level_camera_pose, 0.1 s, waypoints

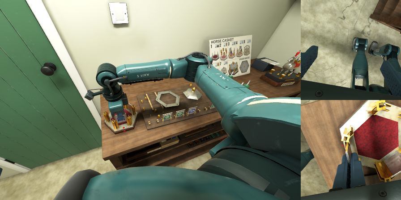R -133 389 303, 1 100 0, -32 1 95, 2. L -364 253 28, -1 100 0, 87 0 49, 110. Base. Head -29 43. Camera 486, 0 69 73, 100 0 0
R467597326501600500468501595002 L409563257499600500587500549110 B500500500 E500500

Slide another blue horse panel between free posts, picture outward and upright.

R467598326501600500468501595000 L409563257500600500587500549110 E505500
